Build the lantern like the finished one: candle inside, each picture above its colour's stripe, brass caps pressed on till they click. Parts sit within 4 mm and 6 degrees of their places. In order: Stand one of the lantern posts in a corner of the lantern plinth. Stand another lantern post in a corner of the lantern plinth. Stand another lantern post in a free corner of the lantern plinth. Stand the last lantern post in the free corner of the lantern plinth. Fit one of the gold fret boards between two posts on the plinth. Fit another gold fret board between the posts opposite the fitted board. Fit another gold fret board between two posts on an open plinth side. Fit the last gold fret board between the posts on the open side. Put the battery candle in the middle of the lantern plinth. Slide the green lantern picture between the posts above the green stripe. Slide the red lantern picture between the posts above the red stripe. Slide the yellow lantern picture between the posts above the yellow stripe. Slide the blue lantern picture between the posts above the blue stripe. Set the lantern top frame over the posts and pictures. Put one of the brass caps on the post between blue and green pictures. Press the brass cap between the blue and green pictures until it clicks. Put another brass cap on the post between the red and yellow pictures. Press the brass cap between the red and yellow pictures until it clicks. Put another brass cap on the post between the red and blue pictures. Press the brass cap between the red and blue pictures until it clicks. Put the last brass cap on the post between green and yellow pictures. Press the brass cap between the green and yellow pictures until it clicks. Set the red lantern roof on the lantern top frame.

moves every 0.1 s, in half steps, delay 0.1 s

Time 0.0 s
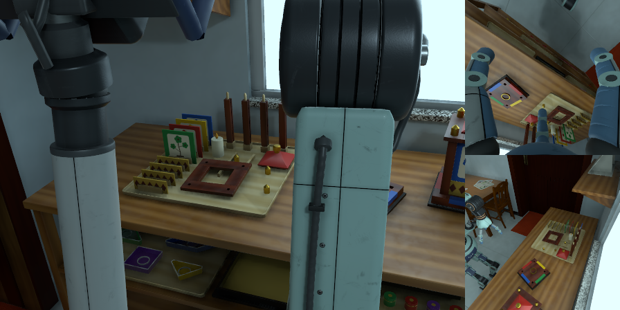C527 R539596418500600499404500529142t500418647i571541647m429541647e520523334

hold
R500496500
R500486500e500488500
R500474500e500474498
R500464500e500464500
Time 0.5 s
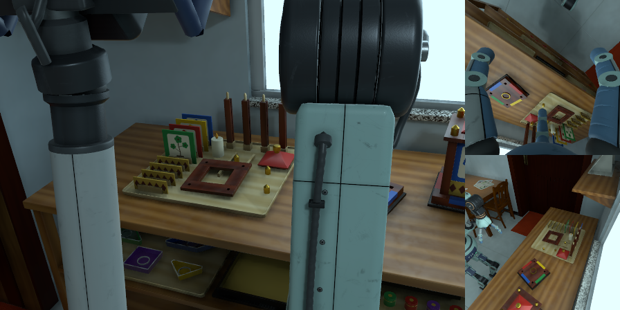C527 R539593418500600499404500529142t500418647i571541647m429541647e520521334

R500456500e500460500
R500448500e500458498
R500452502e500460500
R500458502e500460500
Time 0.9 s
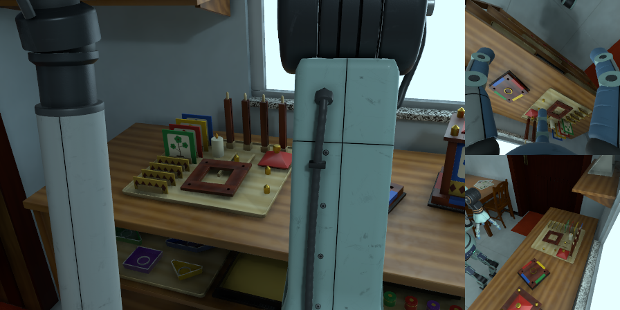C527 R539584418500600499404500529142t500418647i571541647m429541647e520514333

R500458500e500460500
R500460500e500460498
R500460500e500460500
R500458502e500458500
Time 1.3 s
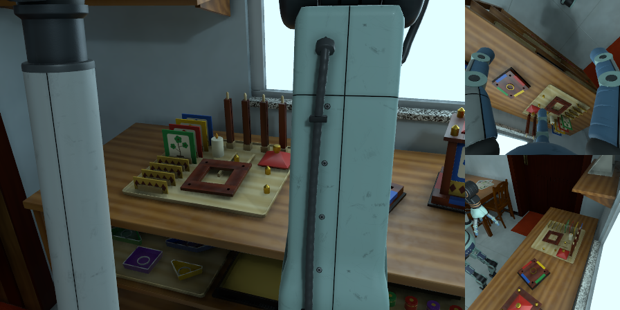C527 R539573418500600499404500529142t500418647i571541647m429541647e520503334

R502456502e500456500
R502458502502500500500e500454498
R500460500e500454498
R500458500e500452500
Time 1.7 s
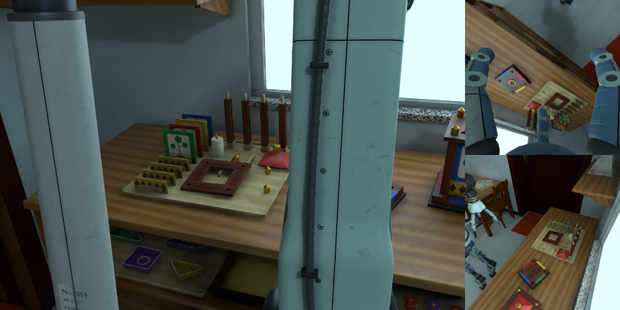C527 R539565419500600500404500529142t500418647i571541647m429541647e520496334

R500460502e500452502
R500460502e500452502
R500466500e500454502
R500476498e500456502
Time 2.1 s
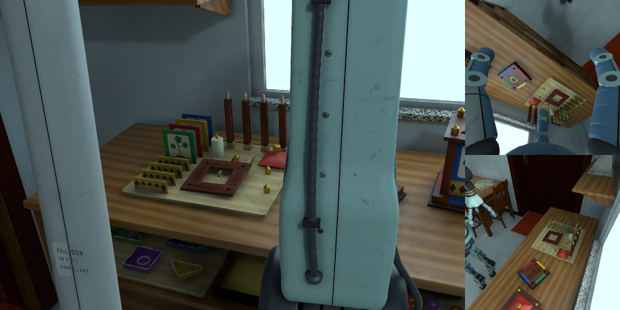C527 R539556419500600500404500529142t500418647i571541647m429541647e520486334

R500488498498500500500e501468504
R500498498
hold
hold
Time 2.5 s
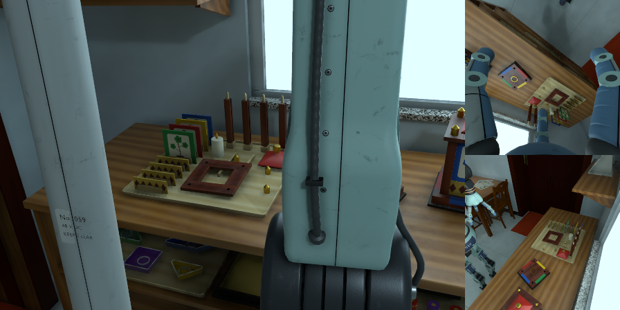C527 R539555419500600499404500529142t500418647i571541647m429541647e520479334

hold
R500496502500500500500
hold
B502502500
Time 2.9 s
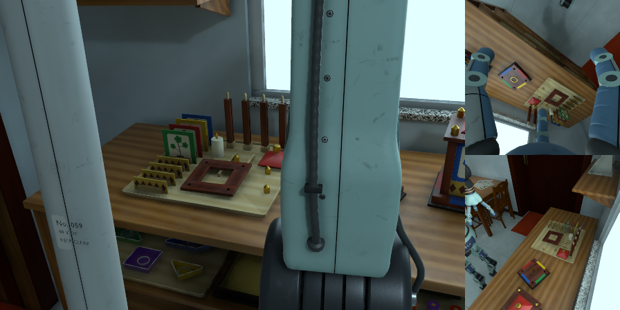C527 R539554418500600499404500529142t500418647i571541647m429541647e520479334

B504506499
B507510498
B509514498
B511517498
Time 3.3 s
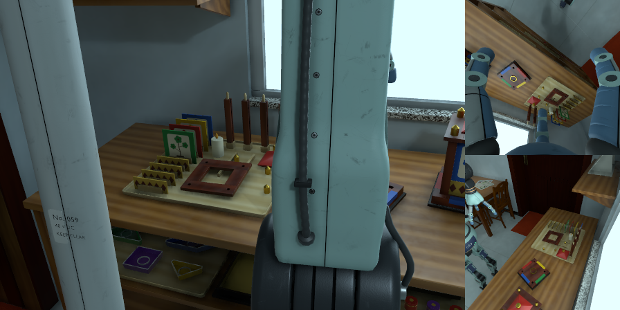C527 R536554422500600499404500530142t500418647i571541647m429541647e517479338

B513520497
B516523497
R498500502 B518526497
B519528496
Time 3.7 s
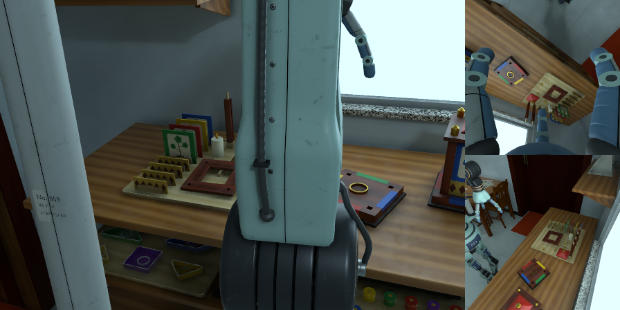C527 R530554431500600499405500530142t500418647i571541647m429541647e510479347

B521531495
B522533495
B523535495
B524536495
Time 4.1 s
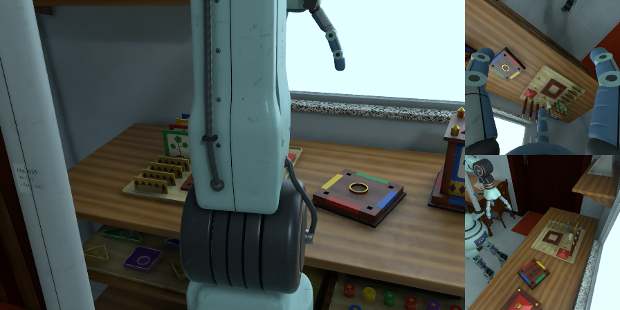C527 R520554444500600499405500532142t500418647i571541647m429541647e499479360

B525537495
B526537495
B527539495
B526539495
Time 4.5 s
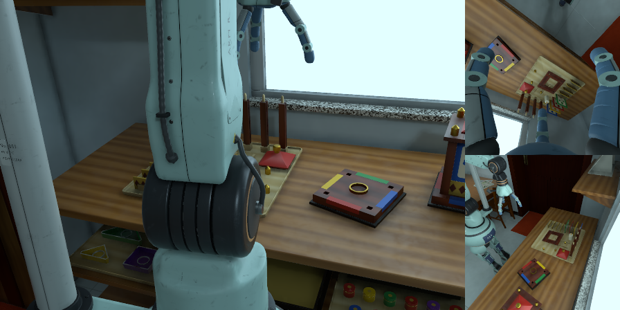C527 R511554457500600499406500533142t500418647i571541647m429541647e490479372

B525538495
B525537494
B525536495
B524535495
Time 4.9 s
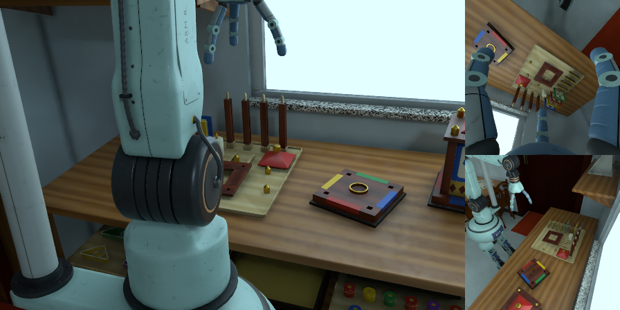C527 R499554475500600499406500535142t500418647i571541647m429541647e476479392

B523534495
B521532495
B519529496
B518526497
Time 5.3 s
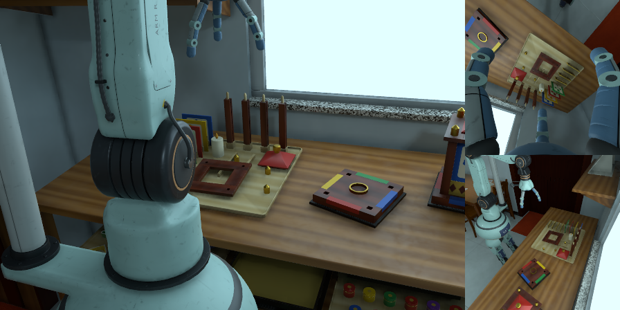C527 R492554487500600499407500536142t500418647i571541647m429541647e468479403

B517524497
B515521497
B512518497
B509515498
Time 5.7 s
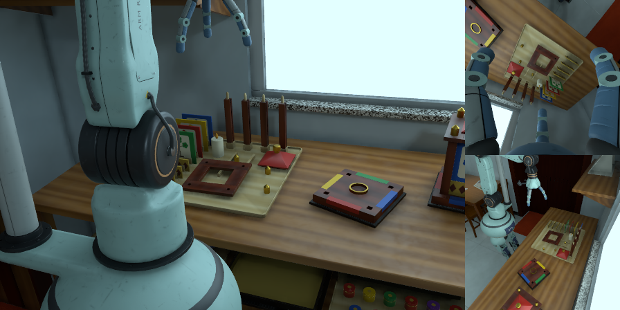C527 R486554497500600499407500537142t500418647i571541647m429541647e461479413

B507511499
B505507499
B503504499
hold
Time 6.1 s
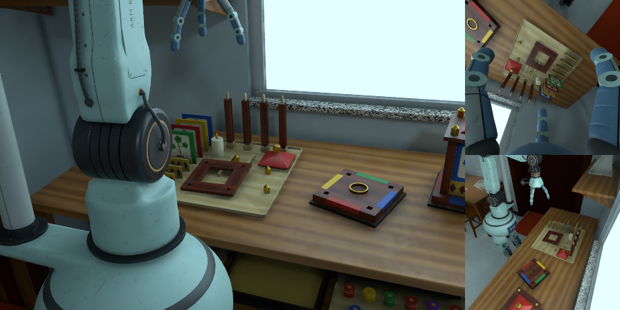C527 R483554501500600499407500537142t500418647i571541647m429541647e458479418

hold
R500500500500502500500t500501500i499500500m501500500
R505508507500508500500t500512500i490494500m510494500
R511516517500516500500
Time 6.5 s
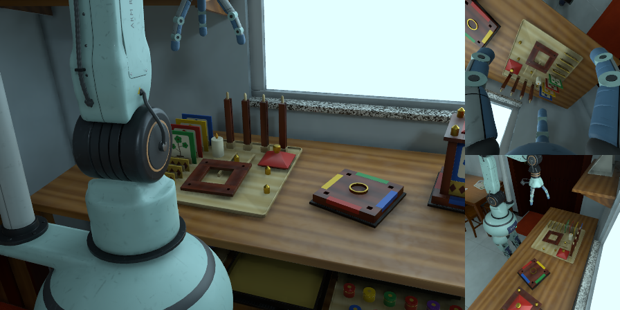C527 R483554501500600499408500538142t500419647i570541647m430541647e457479419

R516520524500524502500t500511499i491495499m509495499
R518524526500528502500t500507499i491495499m509495499
R519528530500532502500t500506500i490495500m510495500
R522530535500536502500t500505500i490494500m510494500
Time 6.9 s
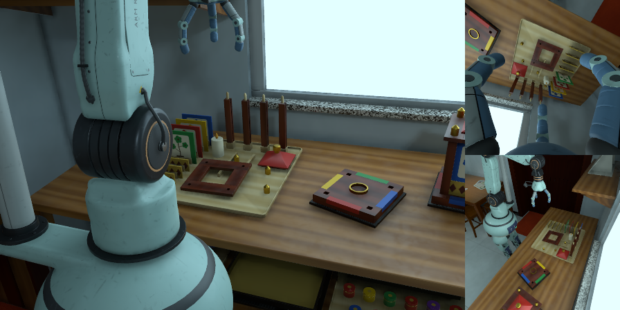C527 R487560507499600499418499558112t500434646i555532646m445532646e460481426

R524532539500540500500t500506500i489494500m511494500
R526536540500542500500t500507500i490494500m510494500
R526536540500542502500t500508500i490494500m510494500
R527536542500542502500t500508500i490494500m510494500
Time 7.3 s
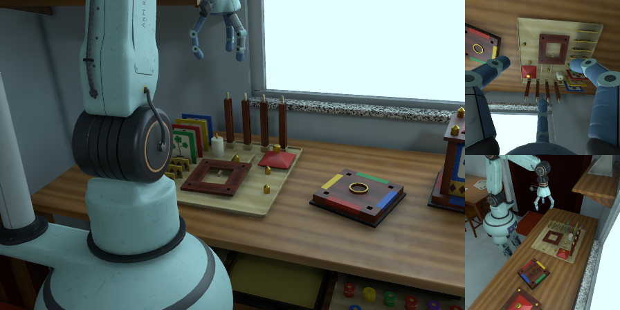C527 R493567516497600499440499580089t500442647i543525647m457525647e464484437

R527536544502542502500t500508500i490494500m510494500
R527538544502544502500t500509500i490494500m510494500
R529536542502544502500t500510500i490494500m510494500
R529536544502542500500t500512500i490494500m510494500
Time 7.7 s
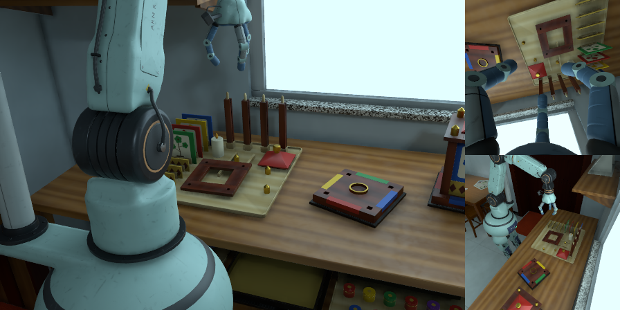C527 R498574524496600501465498594067t500452647i533519647m467519647e468487445

R529536544502542500500t500512500i491495500m509495500
R529538546502542502500t500512500i496497500m504497500
R529536544502542502500t500512500i497498500m503498500
R531536544502544500500t500503499i494497498m506497498
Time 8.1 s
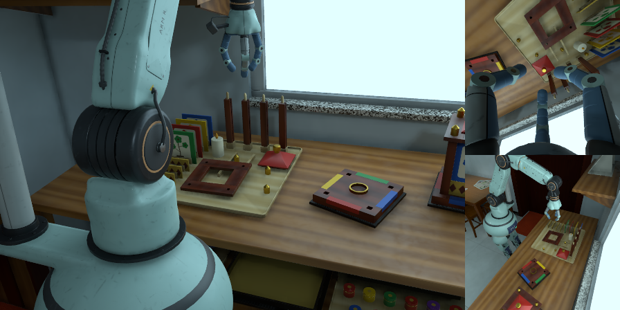C527 R504583534496600502497497600044t500466647i524514647m476514647e473493454

R531536544502542500500t500514495i479488490m521488490
R531536546502542502500t500504499i495497498m505497498
R533536546502542502500t500515495i486492493m514492493
R533536546502542500500t500497503i511506505m489506505
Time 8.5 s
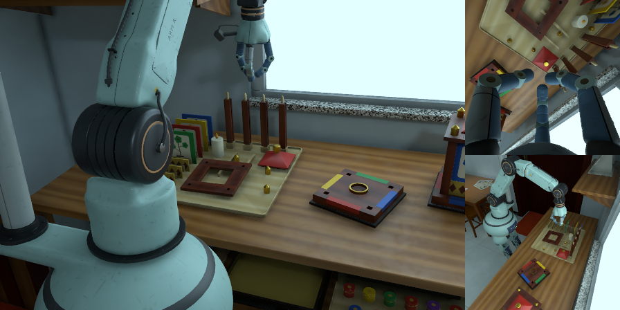C527 R512591545496600504532497595017t500478644i512507642m488507642e479504466

R533536546504544499500
R535536545504544499500
R537536543502542500500
R537538543502542500500
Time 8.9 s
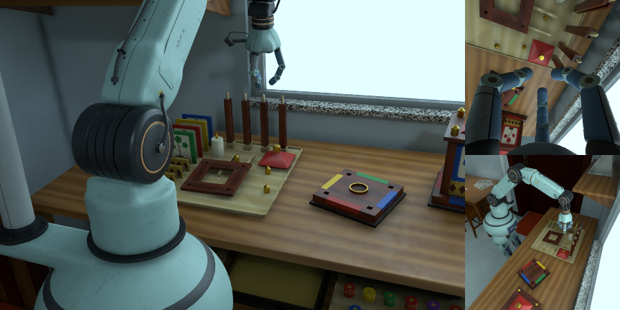C527 R519599555498600506561496579034t500474647i521512646m479512646e484514475

R537536543502542500500
R535534541502540500500
R530532536504536499500
R527528530504532497500
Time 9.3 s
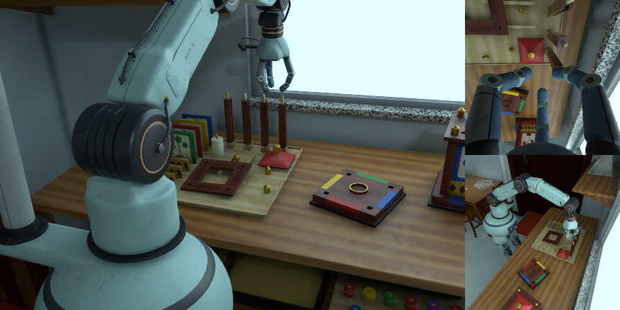C527 R527607564501600508582495557035t500474647i522512646m478512646e489528482

R524522525502526498500
R519518521502522500500
R517514518502518500500
R512512512500514500500
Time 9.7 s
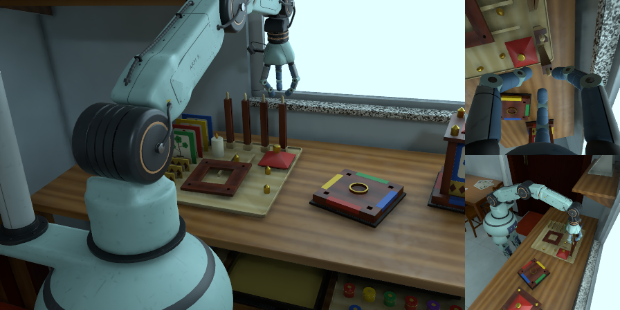C527 R531611568503600508590494543035t500474647i522512646m478512646e491535485

R507508507
hold
R500500500
hold
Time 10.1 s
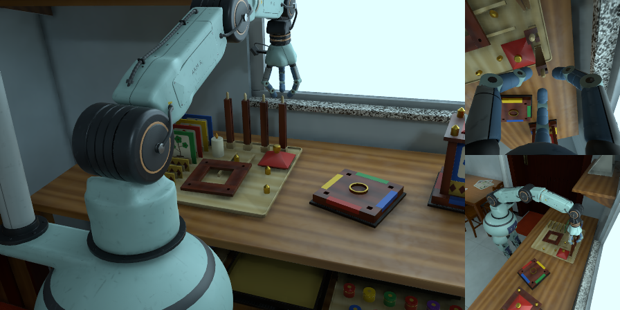C527 R532612570503600508592494539035t500474647i522512646m478512646e492541487

hold
R498510502502502500500
R498524502502504500500
R498540502500504500500
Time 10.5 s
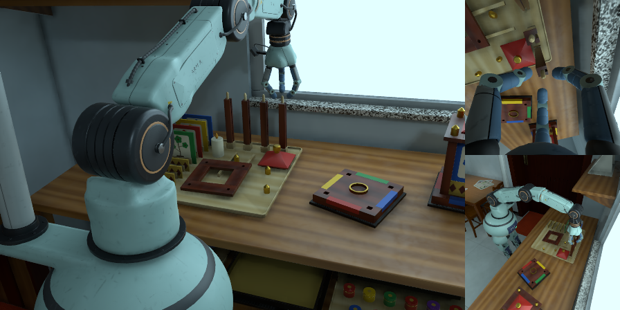C527 R532614570503600509592494538035t500474647i522512646m478512646e492540487

R500554502
R500566502
R500572500
R500570500
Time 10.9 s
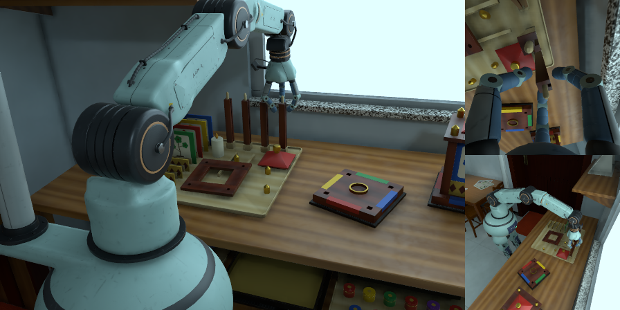C527 R532628570503600508593494537035t500474647i522512646m478512646e493546489

R502562502
R500548500
R500530500
R500514500
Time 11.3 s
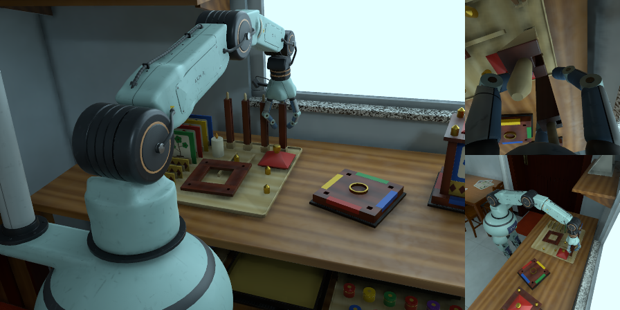C527 R532639570503600508593494537035t500474647i522512646m478512646e493551490

hold
hold
Rt500511500i491495500m509495500
Rt500504499i496498499m504498499
Rt500504500i497498500m503498500
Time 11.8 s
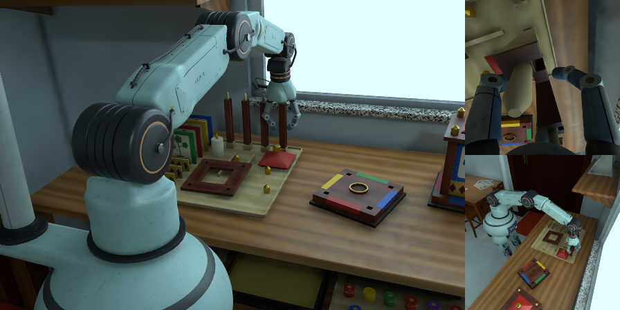C527 R532639570503600508593494537027t500479647i519511647m481511647e493551490

Rt500501500i498499500m502499500
Rt500505499i496498499m505497499
Rt500508497i491495496m509495496
Rt500510496i489494494m511494494
Ri490494495
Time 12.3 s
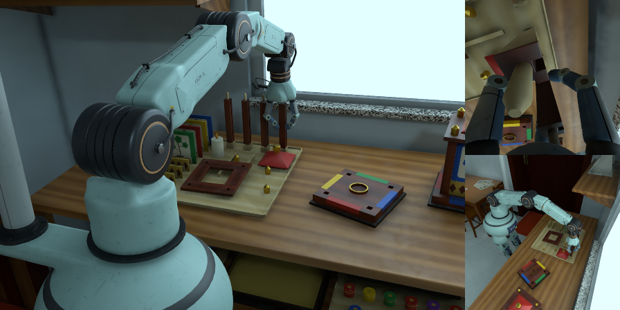C527 R532639570503600508593494537019t500482646i515509646m485509646e493551490

R500490500
R500468500
R508454485500494500500
R519458455500484498500t500505497i495496497m506496497
R533472426500472498500t500506497i494496497m506495497
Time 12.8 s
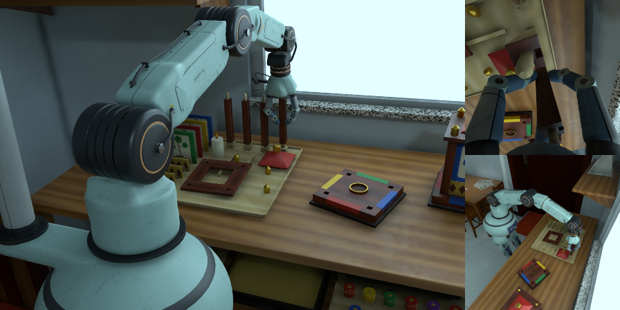C527 R532634569503600508592494538019t500482646i515509646m485509646e493547489

R544486404500462500500t500507497i493495496m507494496
R549494393500460500500t500508496i491495495m508494495
R548496391500458500500t500509496m509494495
R548496390498458500500
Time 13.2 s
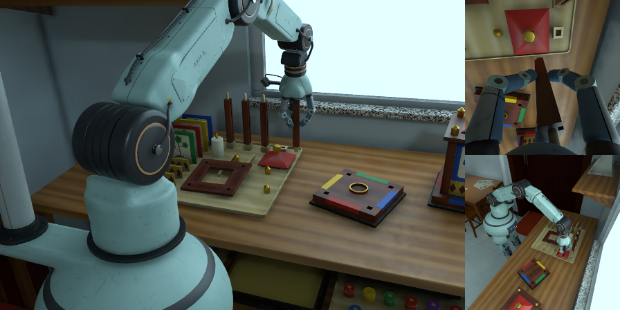C527 R543630547501599510577493563019t500482646i515509645m485509646e499526475

R550496389498458500500
R550496389498458498500
R550496387498456498500
R548496390498456500500
